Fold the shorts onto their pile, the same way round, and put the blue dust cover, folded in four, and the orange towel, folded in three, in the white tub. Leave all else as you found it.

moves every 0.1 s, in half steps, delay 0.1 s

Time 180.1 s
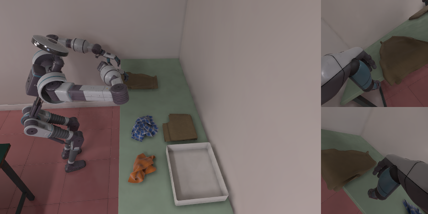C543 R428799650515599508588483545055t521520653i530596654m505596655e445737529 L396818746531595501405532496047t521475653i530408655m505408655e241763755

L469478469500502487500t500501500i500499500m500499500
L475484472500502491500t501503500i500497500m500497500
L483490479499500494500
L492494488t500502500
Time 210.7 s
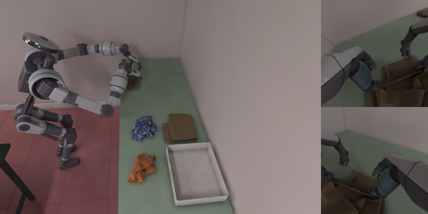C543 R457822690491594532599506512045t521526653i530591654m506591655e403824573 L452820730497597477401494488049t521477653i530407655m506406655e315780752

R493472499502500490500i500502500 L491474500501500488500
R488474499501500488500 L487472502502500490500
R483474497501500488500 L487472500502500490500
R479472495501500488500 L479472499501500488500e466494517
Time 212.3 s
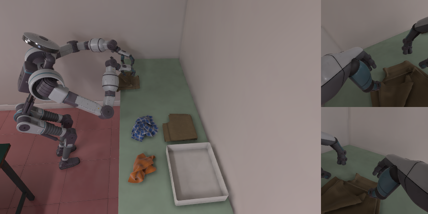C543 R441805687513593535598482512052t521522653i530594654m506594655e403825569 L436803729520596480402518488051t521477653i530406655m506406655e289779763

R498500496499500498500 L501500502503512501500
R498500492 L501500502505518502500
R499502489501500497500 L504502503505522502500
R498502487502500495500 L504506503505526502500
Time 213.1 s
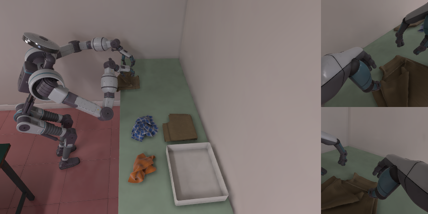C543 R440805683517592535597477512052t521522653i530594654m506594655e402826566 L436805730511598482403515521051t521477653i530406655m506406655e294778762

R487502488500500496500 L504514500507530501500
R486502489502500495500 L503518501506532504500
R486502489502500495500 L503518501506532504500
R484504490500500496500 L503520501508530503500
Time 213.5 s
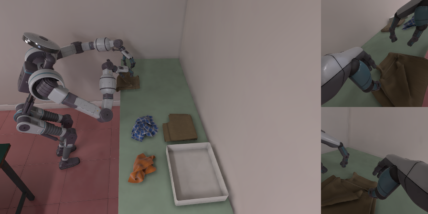C543 R437805681521591536596474512052t521522653i530594654m506594655e401827563 L436809730506599485411512544051t521477653i530406655m506406655e300779759

R482502491500500496500 L502522499508530503500
R481502494e499500489 L502524499508530503500e535496485
R479502495500500496500e499500489 L504524498508532503500e535494485
R480502492500500496500 L503526501508532503500
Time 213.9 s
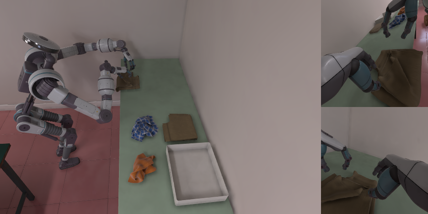C543 R433805679524590536595471512052t521522653i530594654m506594655e400829560 L437813731502600491424507564051t521477653i530406655m506406655e307780756

R479506493500500496500 L502528499506530504500
R477504494500500496500 L502526499506530504500
R473506496500500496500 L501528497508530503500
R469510496502498490500 L502534499507528501500
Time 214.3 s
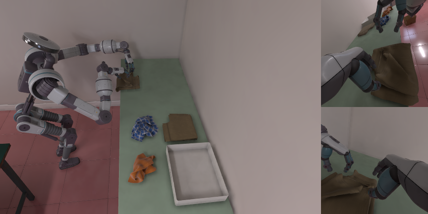C543 R428806677527589536594467511052t521522653i530594654m506594655e399830559 L437819731498600496441502581051t521477653i530406655m506406655e314780752

R464514496503500483500 L500540500506526499500
R462518495502500481500e488514481 L499544498504522498500
R458522496503500483500e488514481 L499544498503518496500
R465518497502500486500 L499538498501514497500
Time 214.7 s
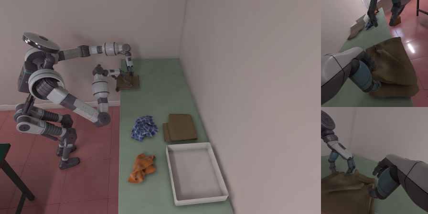C543 R421809676537585537589456511052t521522653i530594654m506594655e397833556 L437828730499600499457500590051t521477653i530406655m506406655e320783749

R476514496502500490500 L499528498502510499500
R487508497 L500514500
hold
L500500500500500500500
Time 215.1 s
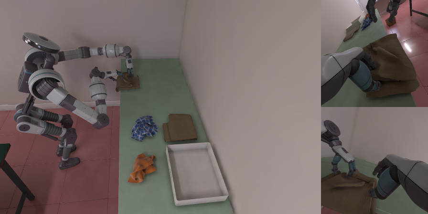C543 R417812676543582538586450510052t521522653i530594654m506594655e394836553 L437833730500600500462500593051t521477653i530406655m506406655e321785747

hold
Lt500498500i500502500m500502500
Lt500496500m500501500
Lt501493499i500503499m500502499
Lt501492499i500505499m500502499
Lt500501500i500501500m500501500
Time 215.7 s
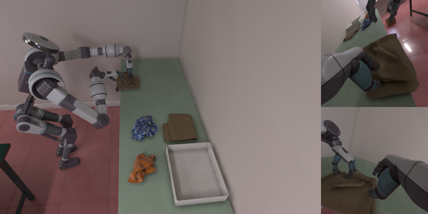C543 R417812676542582538586451511052t521522653i530594654m506594655e394836553 L437833730500600500462500593045t521474653i530408654m506408654e321785747

Lt500501501
Lt500495500i500503500m500502500
Lt501487498i500507499m500504499
Lt501484496i500511498m500506498
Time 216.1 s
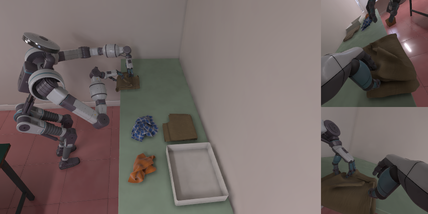C543 R417812676542582538586451511052t521522653i530594654m506594655e394836553 L437833730500600500462500593038t522469653i530412654m506410654e321785747

Lt501484496i500511498m500507499
Li500508498m500506499
Li500505499m500505500
Lt500496500i500504500m500504500
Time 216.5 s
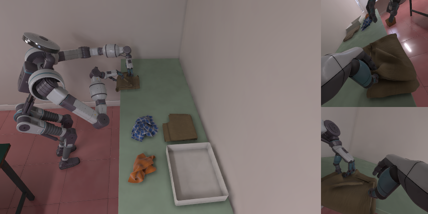C543 R417812676542582538586451511052t521522653i530594654m506594655e394836553 L437833730500600500462500593010t523451649i530424652m506418652e321785747

Lm500503500
Lt500495499i500505500m500504500
Lm500504500
Lt500494499i500505499m500505500
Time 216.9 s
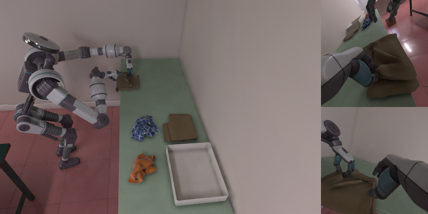C543 R417812676542582538586451511052t521522653i530594654m506594655e394836553 L437833730500600500462500593003t523448649i530428652m506422653e321785747

Li500505498m500504499
Lt500491497i500507498m500505499
Lt500490496i499509497m500505499
L502500499t501489496i499510497
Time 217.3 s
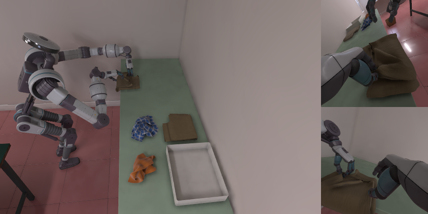C543 R417812676542582538586451511052t521522653i530594654m506594655e394836553 L437833730500600500462500593000t523447649i530428653m506427652e321785747

Lt501488496i500511497m500503499
Lm500503499
Lt501487495i500512496m500503499
Lt501486495i499513496m500503500
hold
Lm500503499
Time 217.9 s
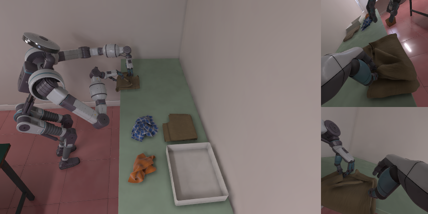C543 R417812676542582538586451511052t521522653i530594654m506594655e394836553 L437833730500600500462500593000t523447650i530428654m506431652e321785747

Lt501485494i499515495m500504499
hold
Lt502484494
hold
Li500515494
Lt502483493i500516494m501503498
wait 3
L498496505497500499500
L499492512494500496500
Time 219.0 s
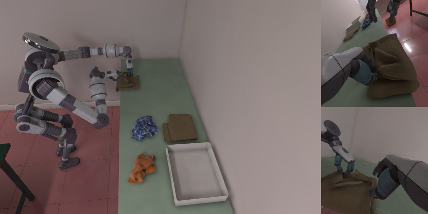C543 R417812676542582538586451511052t521522653i530594654m506594655e394836553 L437833730500600500462500593000t522447651i529428654m506432652e321785747

L499488521491500496500e496496504
L500488527488500495500e495496503
L498492532483500493500e496502502
L497498535483500493500
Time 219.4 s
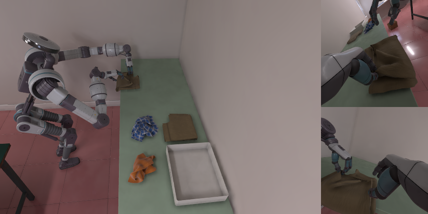C543 R417811676542582538586451511052t521522653i530594654m506594655e394835553 L437830735503600492463508592000t522447651i529428654m506432652e320785748

L497506535483500493500
R501500502499500498500 L497506530486500494500
R500500500 L499510525489500496500
L500506518492500497500
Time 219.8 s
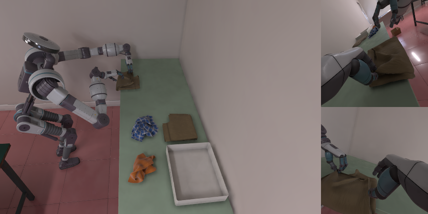C543 R417812676543582538586450511052t521522653i530594654m506594655e394836553 L436831741508598480463522591000t522447651i529428654m506432652e320787747

L500506509
L499502503
hold
hold
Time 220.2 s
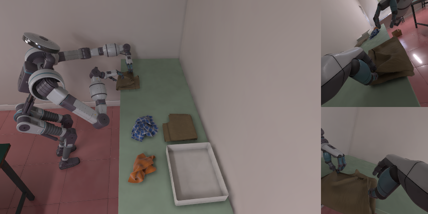C543 R417812676543582538586450511052t521522653i530594654m506594655e394835553 L436832742509597477464524590000t522447651i529428654m506432652e321788746

hold
L501500502
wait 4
Lt501486495i500514495m500503500
Lt500496499i500508498m500500501
L499500498t499507502i500501500m499495502
L501498497t499510502i500498500m499494501
Lt499511502m500495501
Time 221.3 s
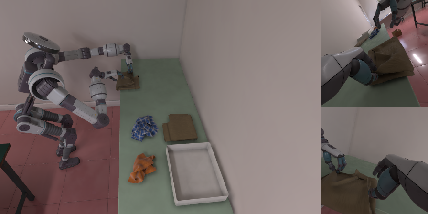C543 R417812676543582538586450511052t521522653i530594654m506594655e394835553 L436832742509597478464524590001t522451652i530429654m506429654e321788746

Lt499506501
Lt500502500
hold
Lt500502500i500498500m500497500
L499500498
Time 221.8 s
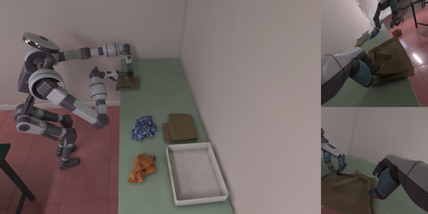C543 R417812676543582538586450511052t521522653i530594654m506594655e394835553 L437832742509597478464524590012t521458653i530426655m506426654e321788746

Li500498500m500498500
Lm500501500
Lt500503500i500497500m500497500
Lm500497500
hold
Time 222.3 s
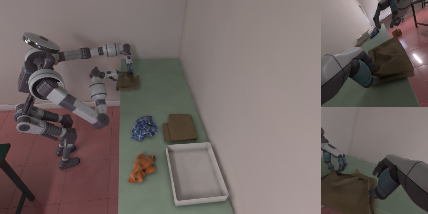C543 R417812676543582538586450511052t521522653i530594654m506594655e394835553 L436832742509597478464524590017t521461653i530423655m506423654e321788746

Lm500501500
L501498497t500503500i500497500m500497500
hold
hold
hold
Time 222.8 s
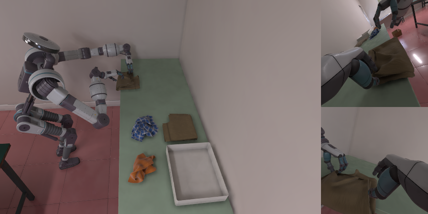C543 R417812676543582538586450511052t521522653i530594654m506594655e394835553 L437832742509597478464524590025t521465653i530419655m506419654e321788746

hold
R498502501i500501500 L499488503500496500500t501502500i500498500m500499500
R496502502t500499500m500501500 L498476505502494499500i500499500
R492504502i500501500 L494462510503490501500t500504500i500496500m500496500
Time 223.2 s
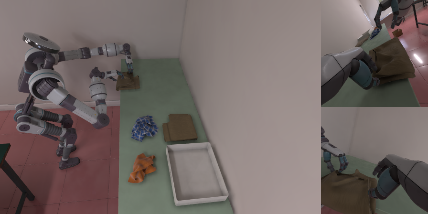C543 R417812676543582538586450511052t521522653i530594654m506594655e394836553 L437830742509597478462524589028t521466653i530418655m506417655e320788747

R489504501t500499500i500501500m500501500 L492454511503486501500t500501500i500499500m500499500
R487506502t500498500i500502500m500502500 L490452507500482500500t500504500i500496500m500496500
R486506503501500497500 L487460502497480499500t500501500i500499500m500499500e454490528
R486508503501500493500t500497500i500503500m500503500 L481468498495476498500t500504500i500496500m500496500
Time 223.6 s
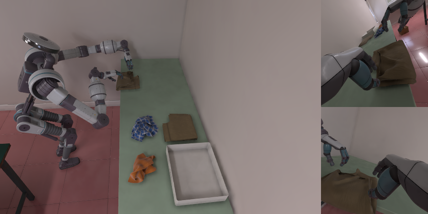C543 R414813676543582538586450511055t521520653i530596654m506596655e393837554 L435820744511597481452523585035t521470653i530414655m506414655e314785751

R483510502500500491500t501499500i500501500m500501500 L476472496493474495500t500501500i500499500m500499500
R481510503500500491500t501497500i500503500m500503500 L465476493490472494500t500504500i500496500m500496500
R481510503503500492500t500498500i500501500m500501500 L459478489488472495500t500501500i500499500m500499500
R483510502503500492500t500496500i500503500m500503500 L453480488488472495500t500504500i500496500m500496500
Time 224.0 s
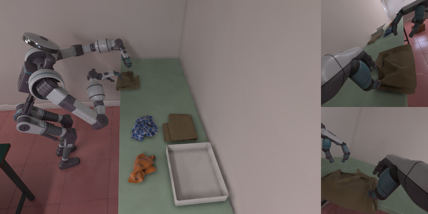C543 R411814677548579539582444510060t522518653i530599654m506599655e392838554 L429814743518596479437528572041t521472653i530411655m506411655e300786757

R483512502500500491500t500499500i500501500m500501500e497502495 L453482486488472495500t500502500i500499500m500499500
R483510502500500491500t500496500i500504500m500504500 L450484485488472495500t500505500i500496500m500496500
R484510504502500490500t500499500i500501500m500501500 L449486483490472494500t500501500i500499500m500499500
R484512504502500490500t500496500i500504500m500504500 L449492483490474494500t500504500i500496500m500496500
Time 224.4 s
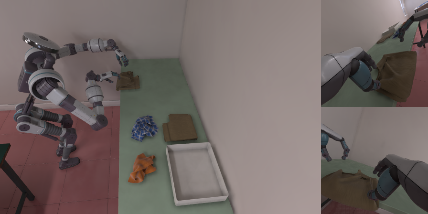C543 R407817677553575540579439510067t521515653i530602654m506602655e390839553 L419810740526594477424535555048t521476653i530408655m506408655e279788763

R483512502500500491500t500499500i500501500m500501500 L452492484488474495500t500501500i500499500m500499500e410486512
R481514503500500491500t500496500i500504500m500504500 L454496485489474492500t501504500i500496500m500496500e411482509
R484514504502500490500t500499500i500501500m500501500 L457500486489476487500t501501500i500499500m500499500e415486505
R484514504501500488500t500496500i500504500m500504500 L459508485491480482500t500504500i500496500m500496500e419494498
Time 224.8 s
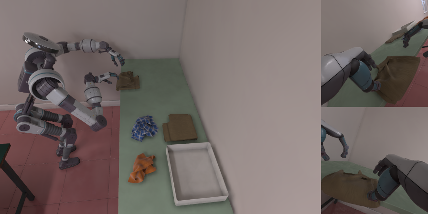C543 R404819678558570540574433510072t521512653i530605655m505605655e388841552 L409809736537590476417543536054t521479653i530405655m506404655e259785765

R483514502501500488500t500499500i500501500m500501500 L462512486491484478500t500502500i500499500m500499500e421496495
R481514503503500487500t500496500i500504500m500504500 L463514485492484475500t500505500i500496500m500497500
R483516502503500487500t500498500i500501500m500501500 L463520485492484475500t500501500i500499500m500499500
R483516502501500488500t500495500i500504500m500504500 L463526485492484475500t500504500i500496500m500496500
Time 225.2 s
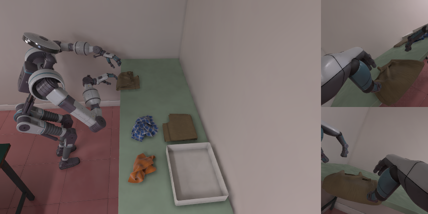C543 R400822679565564541567427509078t521509653i530608655m505608655e387843551 L402811733554581477422558522060t521482653i530402655m506402655e242783765

R484516504501500488500t500498500i500501500m500501500e496504500 L466528486493484477500t500501500i500499500m500499500
R486514503502502490500t500496500i500504500m500504500e496502502 L473526487493488481500t500504500i500496500m500496500
R489510501501500493500t500494500i500506500m500506500 L481524489496490487500t500507500i500494500m500494500
R492508502501500493500 L484524490496492488500t500510500i500491500m500491500
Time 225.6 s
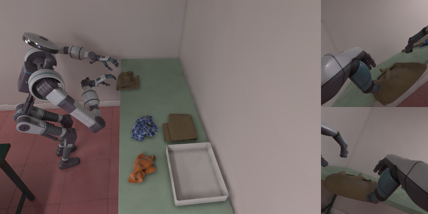C543 R397825679570558541561421507086t521505653i530611655m505611655e385844551 L396816730568570479430571511067t521485653i530398655m506398655e230786761

R492510502501500493500t500499500i500501500m500501500 L484520490496492488500t500501500i499500500m500500499
R490510503501500493500t500498500i499502500m500502500 L483526488496492487500t500501500i499500500m500499500
R489508501501500493500t500497500i499503500m500503500 L483524488497490486500t500503500i500497500m500497500
R489510501501500493500t500499500i500501500m500501500 L481528489496490487500t500503500i500498500m500497500e468596436
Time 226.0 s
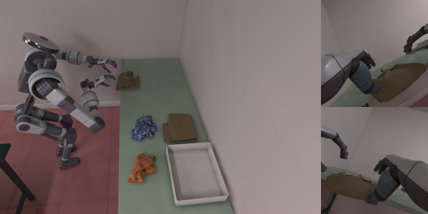C543 R395826680573554542557418507095t521501653i530616655m505615655e384845551 L392820728576563482437577505076t521490653i529394655m506394654e223800754

R489510501501500493500t500497500i500503500m500503500 L481526489495490485500t500502500i500497500m500498500e471614416
R489512501501500493500t500497500i500503500m501503500 L480532488495490485500t500504500i500495500m500496500e473630393
R490512503501500493500 L481532489496490484500t500503500i500497500m500497500e480628380
R492510502501500493500t501498500i500502500m500502500 L485528492496490487500t500505500i500495500m500495500e489610385
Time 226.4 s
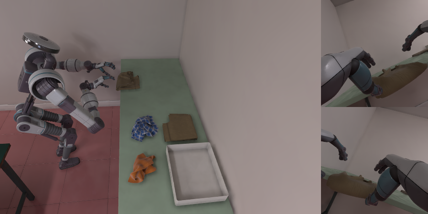C543 R393828680575550543552415507102t521497653i530619655m506619655e383846550 L388826726583554486445584498086t521495653i530389655m506389655e217823736

R494506501 L487522493497492490500t500507500i500494500m500493500
Rt500499500 Lt500509500i500492500m500491500
hold
hold
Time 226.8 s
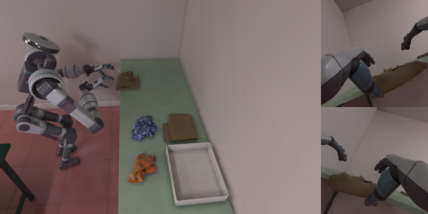C543 R392829680577548543550414506105t521495653i530621655m506620655e382846550 L386829725587548489451587494103t521504653i530381655m506380655e215841717

L500502500i500499500
R500502500499500498500m500501500 L502502499
R504504498501500497500 L504506500499500498500
R506508499500500496500t500499500i500501500m500502500 L507508501500500496500t500501500i500499500m500499500
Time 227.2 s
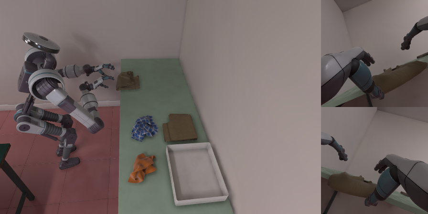C543 R392830680577547543550413507106t521495653i530621655m506621655e382846550 L386830725587548489451587494106t521505653i530379655m506379655e215841717

R509510500500500496500 L508508503500500496500
R509508500502500495500 L509508504500500496500
R507508501 L508508503500500496500
R507508501500500496500 L507508501500500496500
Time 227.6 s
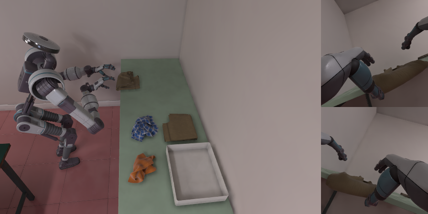C543 R394831680579544543546412506108t521494653i530622655m506622655e383846549 L388832726588546488454588494108t521506653i530378655m505378655e219847710

R508508498500500496500t500499500i500501500m500501500 L508508503t501501500i500499500m500498500
R508508498500500496500 L508510503501500497500
R509508500500500496500t500499500i500501500 L508508503502500495500i500499500
R507506501502500495500e507494501 L507508501
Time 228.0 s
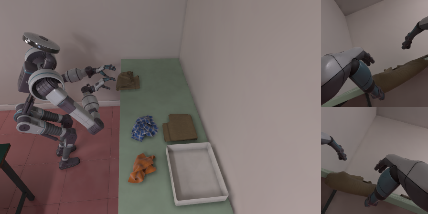C543 R396833680580542543544410506110t521493653i530623655m506623655e383845548 L390833726589543489456590495110t522507653i530377655m505377655e223852704

R509506500 L508508503500500496500
R510508502500500496500 L508508503500500496500
R507508501500500496500t500499500i500501500m500502500 L509508500500500496500t500501500i500499500m500499500
R507506501500500496500 L510508502
